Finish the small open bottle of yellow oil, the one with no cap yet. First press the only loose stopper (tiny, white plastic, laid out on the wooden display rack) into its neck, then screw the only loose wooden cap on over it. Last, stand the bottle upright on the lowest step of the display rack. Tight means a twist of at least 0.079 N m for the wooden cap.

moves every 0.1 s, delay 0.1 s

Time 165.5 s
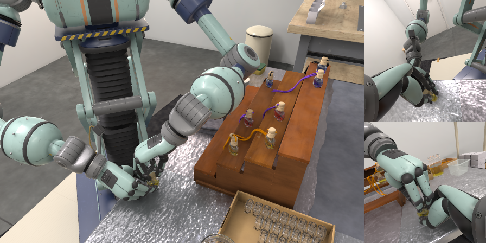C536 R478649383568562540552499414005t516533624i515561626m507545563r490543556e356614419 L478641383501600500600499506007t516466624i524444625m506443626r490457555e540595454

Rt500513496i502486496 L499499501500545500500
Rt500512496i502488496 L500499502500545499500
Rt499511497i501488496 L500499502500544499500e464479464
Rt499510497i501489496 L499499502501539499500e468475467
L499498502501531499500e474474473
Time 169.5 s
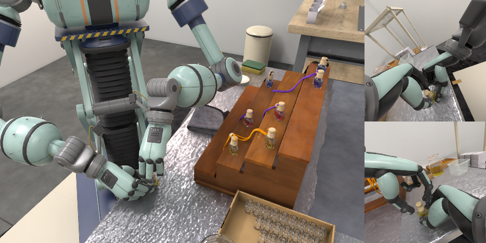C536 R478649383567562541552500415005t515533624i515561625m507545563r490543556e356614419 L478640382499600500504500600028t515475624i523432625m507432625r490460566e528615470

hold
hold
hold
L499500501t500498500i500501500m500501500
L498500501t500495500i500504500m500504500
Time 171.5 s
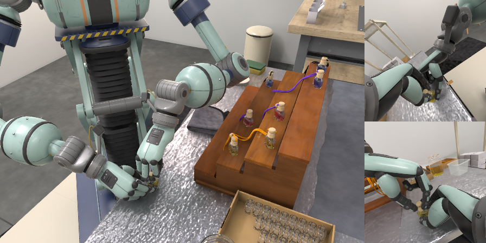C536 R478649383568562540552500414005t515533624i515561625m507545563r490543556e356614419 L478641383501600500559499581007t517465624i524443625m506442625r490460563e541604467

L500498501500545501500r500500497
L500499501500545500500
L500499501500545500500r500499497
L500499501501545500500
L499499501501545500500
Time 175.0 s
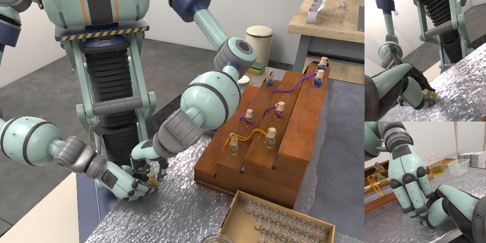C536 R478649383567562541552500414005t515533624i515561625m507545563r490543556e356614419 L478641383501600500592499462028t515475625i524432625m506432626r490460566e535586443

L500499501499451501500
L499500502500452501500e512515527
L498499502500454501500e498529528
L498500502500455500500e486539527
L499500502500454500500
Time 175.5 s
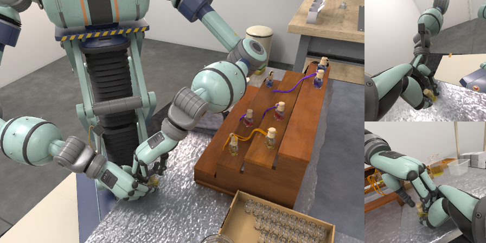C536 R478649383567562541552500414005t515533624i515561625m507545563r490543556e356614419 L478641383500600500583500556028t515475625i524432625m506432625r490460566e544599464

L499500501499455500500e481526513
L500500500499453499500
L500500500500454500500
L498500501500461500500
L498500501500472499500
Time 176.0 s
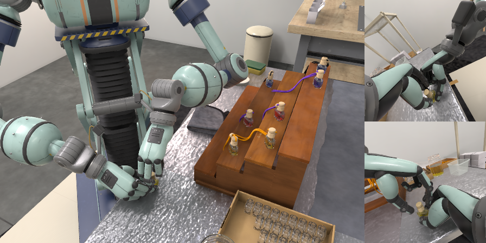C536 R478649383567562541552500415005t515533624i515561625m507545563r490543556e356614419 L478641383499600500520501598028t515475625i524432625m506432625r490460566e535611470

L499500501500485499500
hold
hold
hold
hold
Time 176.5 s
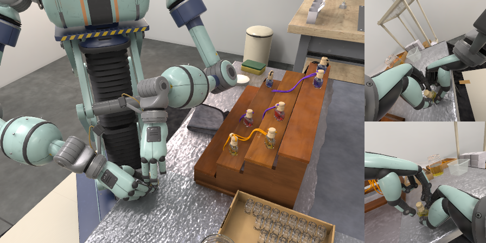C536 R478649383567562541552500414005t515533624i515561625m507545563r490543556e356614419 L478641383500600499494501600028t515475625i524432625m506432625r490460566e528615470

Lt500496500i500503500m500503500
Lt500493500i500505500m500505500
Li500505500m500505500
Lt500494500i500505500m500505500
Lt500494500i500505500m500505500
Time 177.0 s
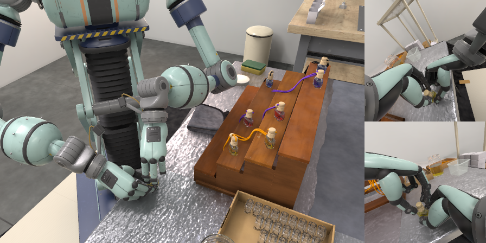C536 R478649383567562541552500414005t515533624i515561625m507545563r490543556e356614419 L478641383500600499494501600019t515470625i524436625m506436626r490460566e528615469

Lt500497500i500505500m500506500
Lt500500499i500506500m500506500
Li500506500m500506500
Rt502519493 Li500506499m500500499
Lt500493499i499502499m500502499
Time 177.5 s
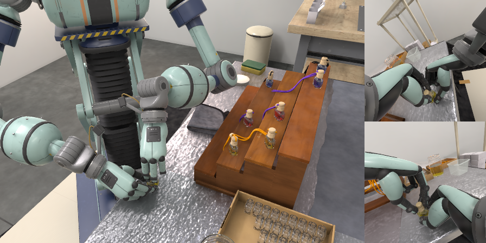C536 R478649383567562541552500414005t515533624i515561625m507545563r490543556e356614419 L478641383500600499494501600010t515469625i524443626m506444626r490460566e528615469

Lt501482495i498505497m500507496r500500498
Lt502476492i498508496m499510495r500500497
Lt502478492i498510496
Lm499510495r500500497
Lr500500497
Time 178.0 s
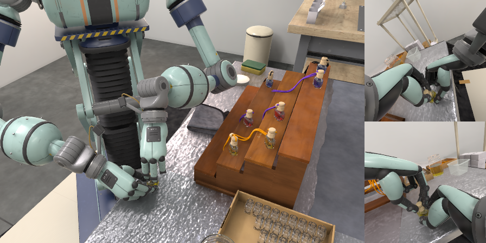C536 R478649383567562541552499414005t516533624i515561625m507545563r490543556e356614419 L478641383500600499494501600006t515465624i524444625m505444625r490460563e528615469

Li498511496m500510495
Lt503479492r500500497
Lt503478492m500511495
Lr500499497
Li497511496
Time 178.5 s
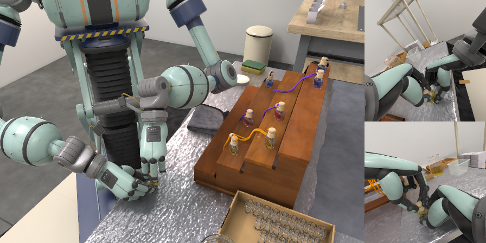C536 R478649383567562541552500414005t516533624i515561625m507545563r490543556e356614419 L478641383500600499494501600006t515465624i524444625m505444625r490460559e528615469

L500500501500502500500
L500500501500507500500t503477491i497512495r500499499
L500500501501514500500t503475489i497513494m500513493
L499500501501521500500t503473489i497514494r500499499
L500500501500525500500t502475489r500499499
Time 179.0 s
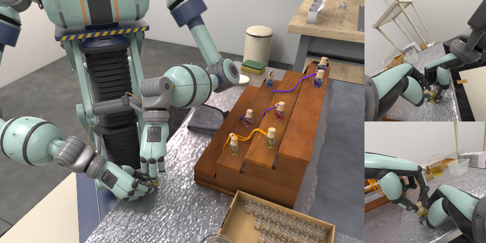C536 R478649383567562541552500414005t516533624i515561625m507545563r490543556e356614419 L478641383500600500505500600005t516465624i524444625m505444625r490458557e531613470

L499500501500526500500t500480492i497511495m500510495
L499500501500527500500t499477491i496512495m499510495
L499500501500527501500t498480493i496511496m499509496
L500500502500527501500t496480493m500508496
L500500502500526500500t496479492i497513495
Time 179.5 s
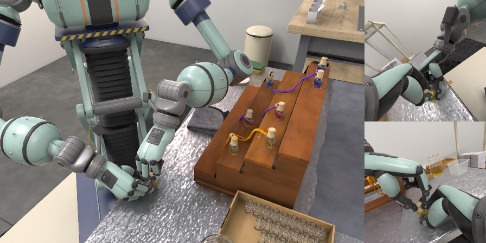C536 R478649383568562540552499414005t516533624i515561625m507545563r490543556e356614419 L478641383500600500551500586005t519464624i524443625m505446625r490457556e540605468

L500500501500526500500t495477490i497516493m500509495
L499500501500527500500t495474488i497518492m499510494
L499500501501526500500t494475489m500509495
L499499501501521500500
Rt499521493 L499499502500515501500t492477490
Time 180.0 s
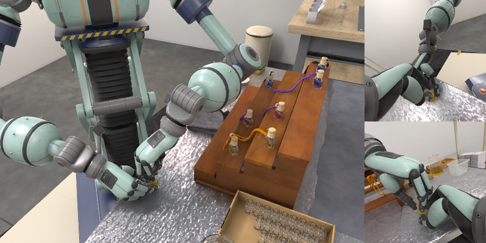C536 R478649383568562540552500414005t517532624i516560625m507545563r490543556e356614419 L478641383501600500587500549002t521462624i526443625m505447624r490457556e543598461

L499499502500508501500
hold
Rt499521493i503484495 Lt490476489m499506496
Rt499520493i503485495
Rt499518494i503486496 L499499502500502499500
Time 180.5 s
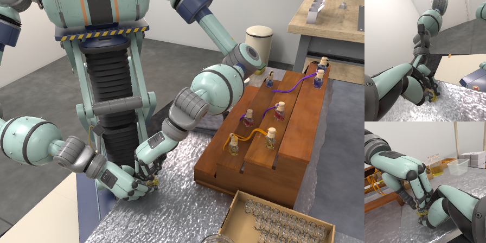C536 R478649383568562540552500414006t516532625i516560625m507545563r490543556e356614419 L478641383500600500592501540003t522463624i527442626m506448624r490457556e543597461

Rt499516495i502487496 L500500502500505499500t489477489
Rt498515495i501489496 L500500501500509500500
Rt498514496i501490497 L500500501500514500500
Rt498513496i501491497 L500500501500518500500
L500499501500519500500t489477490
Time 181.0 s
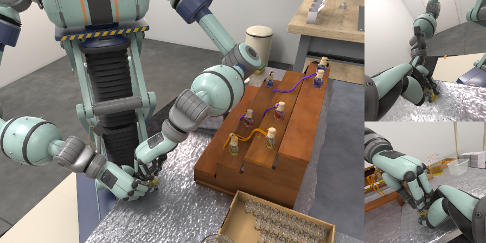C536 R478649383568562540552500414006t517531625i516560625m507545563r490543556e356614419 L478641383500600499597500524002t520462623i526442626m505448624r490457556e541596457

L499499501500518500500
L499499501500515499500
Rt497515495i502490497 L500500502501511499500t488477489i494518492m500506497
Ri502489497 L500500502501506500500
Rt497516495 Lt501476489i495515494m500509495
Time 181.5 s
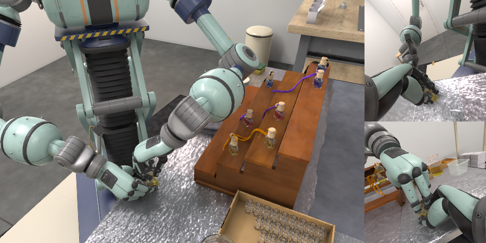C536 R478649383568562540551500414006t517531625i516560625m507545563r490543556e356614419 L478641383500600500600500499001t518462624i526442626m505448623r490457556e539594452

hold
Lt510476490i495516494m500509496
Rt497514495i501490497 Lt504485495i496510497m500504498
Ri501491497 Lt499498499i499502499m500499500
Rt497513496 Lt498501500i500501499m500496501
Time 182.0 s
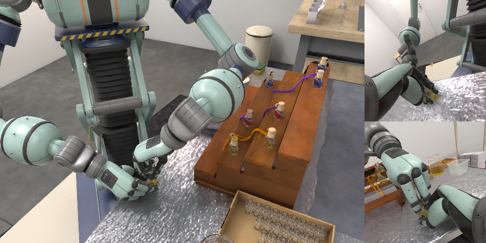C536 R478649383568562540552500414006t516531625i516560625m507545563r490543556e356614419 L478641383500600500600500497000t511460623i526440626m505453622r490457556e538594452

Lt499502500i500501499m500495502
Rt499517494i502488496
Rt499519494i502486496 Lt499501500i500501500m500495502
Rt499520493 Lt499504499i500498499m500492501
Ri502486495 Lt502508501i499494499m500483503r500502504
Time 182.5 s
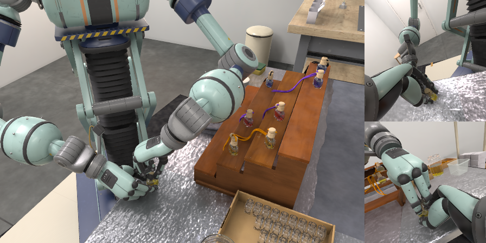C536 R478649383568562541552500414006t515532624i516560625m507545563r490543556e356614419 L478641383500600500600500497003t510463623i527439626m505450622r490457556e538594452

Rt499517494i502487495 Lt503512501i498490499m501477503r500501505
Rt500515495i502488496 Lt504510502i498492500m501478502r500501505
Rt500513496 Lt503506501i498496500m501492501r500501506
Rt501516495i503484495 Lt502503500i499500500r500501505
Lm501501501r500501504
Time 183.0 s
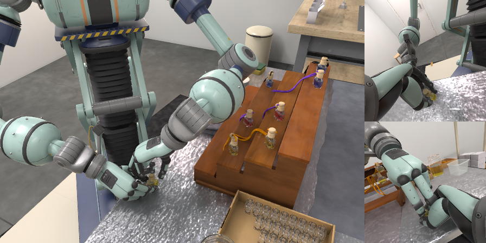C536 R478649383568562540552499414005t515533624i516562626m507545563r490543556e356614419 L478641383500600500600500497031t514475624i524429625m506428625r490459563e538594452

Lt501501500
Ri502485495 L499499501500497500500
Rt500514495 L500499501500490500500m501500500
Rt500514496i501486496 L500500502499481499500
Rt500513496 L500500502499472499500
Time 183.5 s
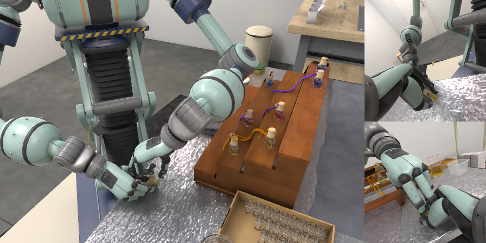C536 R478649383568562540552499414005t515534624i516562626m507545563r490543556e356614419 L478641383500600500600500507031t515476624i524430625m507429625r490460566e540595455

L500499502500465500500m499501500
Rt501512496i502488496 L500499501500462501500
Rt501510497i502489496 L500499501500464501500
Rt501508498i502491497 L499499501500471500500
Rt501509497i501490497 L499499501499479500500
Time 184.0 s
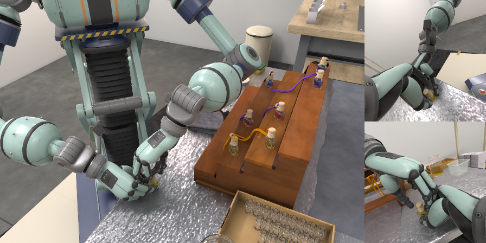C536 R478649383567562541552499414005t514534624i516562626m507545563r490543556e356614419 L478641383500600500580500561031t515476624i524430625m506430625r490460566e544599464

Rt501513496i502486496 L499500501499489500500
Rt501516494i502483494
Rt502517494i503481493
Ri503482494
Rt502518494i503481493 L500499500t500498500i500502500m500503500
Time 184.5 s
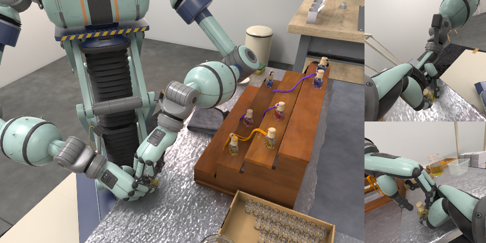C536 R478649383567562541552500415005t515534624i516562626m507545563r490543556e356613419 L478641383500600499566501575031t515476624i524430625m507431625r490460566e543602467

L499499499t500495500i500504500m500505500
L499500498i500504500
L499500499t500496500i500504500m500505500
Lt500496500i500504500m500505500
Lt500496500i500504500m499505500
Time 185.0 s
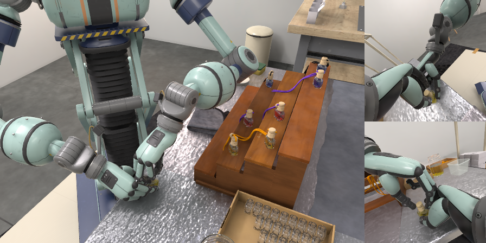C536 R478649383567562541552500415004t515534624i515562626m507545563r490543556e356614419 L477641382500600499567501575021t515472624i524434625m507436625r490460566e543602466

Lt500496500i500505500m499505500
Lt500501500i500505500m500505500
Rt502517494i503482494 Lt500501500i500505500m500505500
Li500505500m500505500
Li500505500m500505500
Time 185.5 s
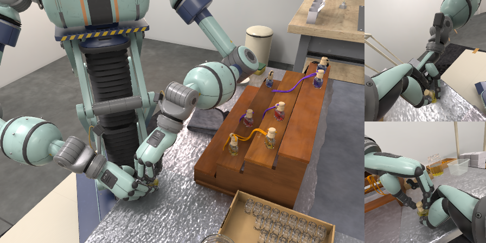C536 R478649383567562541552500414005t515534624i515562626m507545563r490543556e356614419 L477641382500600499566500575012t515470624i524441625m506444625r490460566e543602466

Rt502516495 Li500505500m500500499
Ri503483494 Lt500496499i499501499m500501499
Lt501490498i499502499m500503498r500500499
Lt501489497i499503498m500505498r500500497
Rt501515495i502484495 L500500502
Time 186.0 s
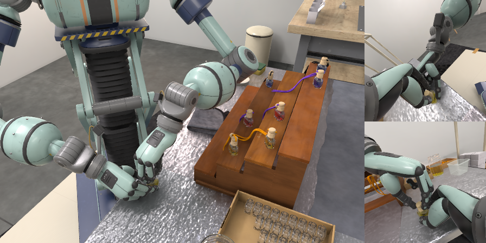C536 R478649383567562541552500414005t515534624i516562626m507545563r490543556e356614419 L477641382500600499566500575009t515469624i524444626m506446625r490460565e543602466

L501499503i499505498m499505498r500500497
L501499504r500500497
Rt501514495i502485495 Li498506498
Rt501514496i502486496 L500500502t501491498m500506498r500500497
Rt501513496i502487496 Lt501490498i498507498r500499497
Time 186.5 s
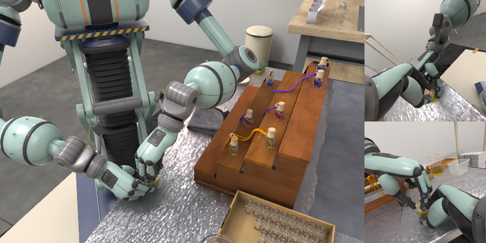C536 R478649383567562541552499414005t515533624i515561626m507545563r490543556e356614419 L478641383500600499566501575007t515468624i524444625m506446625r490460561e543602467

Lt501489497m500507497
Rt501512496i502488496 Lt502488496i499508497r500499498
Lr500499498
Rt501507498i501493498
Rt500501500i500499500 Lr500499499
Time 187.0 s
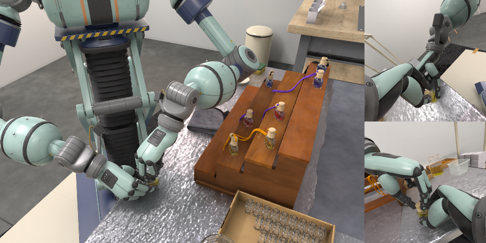C536 R478649383567562541552500415005t515533624i516561626m507545563r490543556e356614419 L478641383500600499567501575007t515467624i525444625m506447626r490458557e543602467

Rt499500500i500501500
Rt499500500
Rt499500500i500501500
Rt500499500i500501500 Lt501489497i498506498m499505497r499499500
Rt500496500i499505500 Lt501492498i498505498m500504498
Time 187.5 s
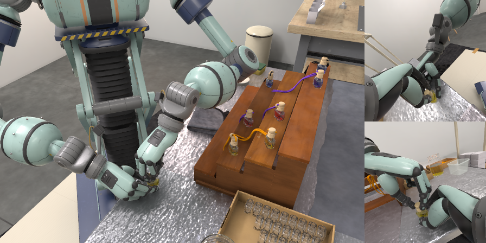C536 R478650383567562541552500414008t515531624i516563626m507545563r490543556e356614419 L478641383500600499566500575007t515468624i525444625m506447625r490458556e543602467

Rt500492499i499508499m500501503r500499504
Rt499489499i499510499m500499506r500499505
Rt500489500i500510500m500499505r500499506 Lt501491498
Rt500493500m500498508r500499505
Ri500503500m500500505r500499505
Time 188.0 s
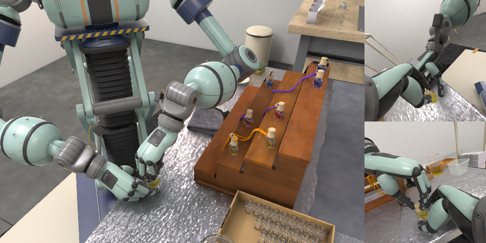C536 R478650383567562541552500414026t515519624i515575625m507544568r490541562e356614419 L478641383500600499566500575008t515468624i524444625m507447625r489457556e543602467

Rm500500505
hold
hold
hold
hold
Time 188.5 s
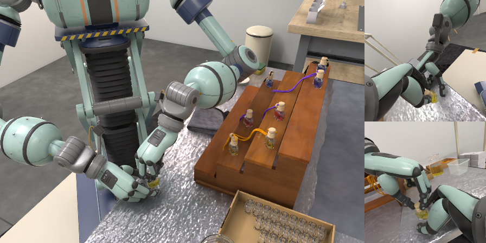C536 R478649383567562541552500414028t515517624i515576625m506544574r490540566e356614419 L478641383500600499566500575008t515468624i524444625m507447625r489457556e543602467

hold
R499498501
R496495500
R492492498
R488488495
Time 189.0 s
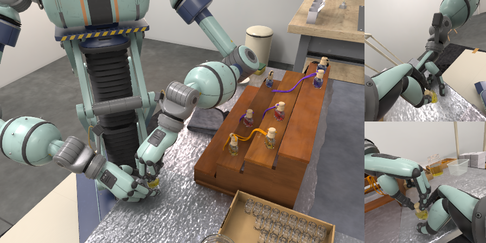C536 R477648382567562540552500414028t515517624i515576625m506544574r490540566e354613418 L478641383500600499566500575008t515468624i524444625m507447625r489457556e543602467

R485484492 L500498501
R483480492499502503500 L500493501
R483477493497504506500 L500487502
R484473494496505509500 L502479504
R485471494495507512500 L507473507
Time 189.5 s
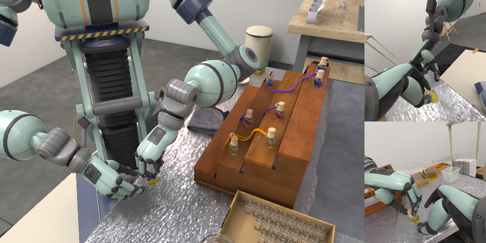C536 R468639377565567536548500412028t515517624i515576625m506544574r490540566e348608416 L478637383500600500566500575008t515468624i524444625m507447625r489457556e544600466

R486471494494508513500 L515470511
R487474494494508512500 L522469516
R491480496495506509500 L527471519
R495488499497503505500 L529478520t501489497m499504498
R497494500499501502500 L532488522t501488496i499506498m499505498
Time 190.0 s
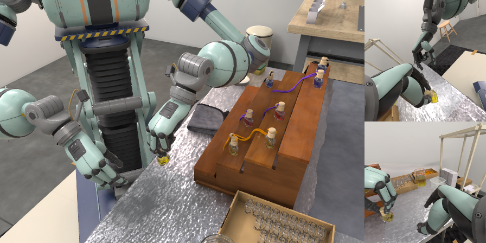C536 R462627373554581521537500407028t515517624i515576625m506544574r490540566e348606413 L489622390500600499566501575008t515468624i524444625m507447625r489457556e555592474

L534496524501500500500t501487496i498507498
L537500526t501491497i499505498m500503498e520483531
L538502526t501492498
L538504526i499506498
L535503524
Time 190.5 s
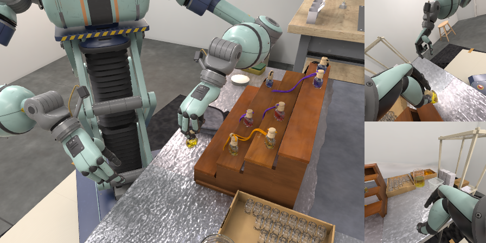C536 R461626373554582521536500407028t515517624i515576625m506544574r490540566e348605413 L508621403500600500566500575007t515468624i524444625m506447625r489457556e566581494

L531504522
L526506518
L521507515
L516507511
L510508507
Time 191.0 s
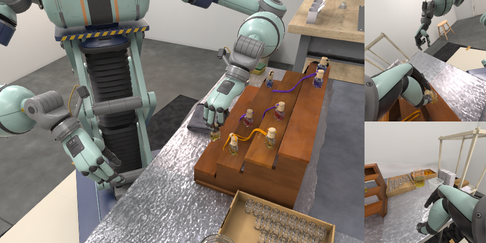C536 R461626373554582521536500407028t515517624i515576625m506544574r490540566e348605413 L522624412500600500567500575007t515468624i524444625m506447625r489457556e570573506

L505508505
L502508503
L500506502
L499504501
L499503501
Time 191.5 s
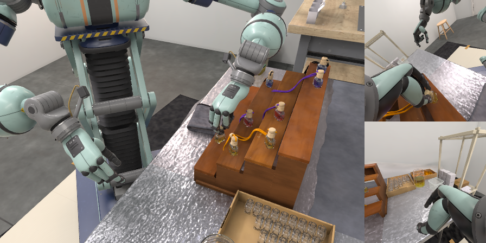C536 R461626373554582521536500407028t515517624i515576625m506544574r490540566e348605413 L525628414500600500566500575007t515468624i524444625m506447625r489457556e570573509

Lt501489497m499503499
Lt501488497i498506498m499504499
Lt501487496i498507497
hold
Lt501492498i499504499m500502499
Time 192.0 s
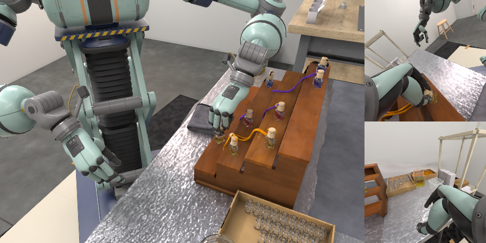C536 R461626373554582521536500407028t515517624i515576625m506544574r490540566e348605413 L525629414500600500566500575007t515468624i524444625m506448625r489457556e570573509

Lt500499500i500501500m500500499
Lt500501500i500499500m500499500
Lm500499500
Lt500501500i500499500m500499500
Li500498500m500498500
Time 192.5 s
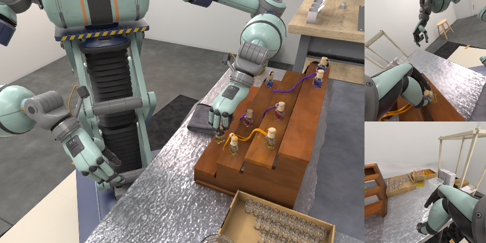C536 R461626373554582521536500407028t515517624i515576625m506544574r490540566e348605413 L525629414500600500566500575010t514470624i524443625m506447625r489457556e570573509

Lt500504500i500495500m500495500
Lt501508500i500490500m500488501r500502504
Lt501510500i500488500m500485501r501503506
Lt501506500r501503507
Lt500501500m501494500r500501505
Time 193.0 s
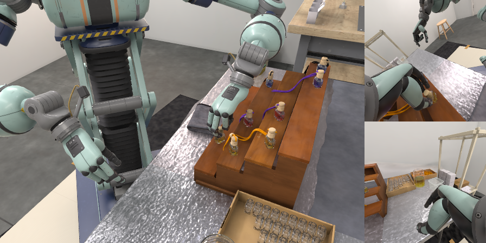C536 R461626373554582521536500407028t515517624i515576625m506544574r490540566e348605413 L525629414500600500566500575031t515479625i524432625m506433626r490459561e570573509

Lt500498500r500500504
Lt500497500
L500498501t500498500
Lr500500501
L500497502
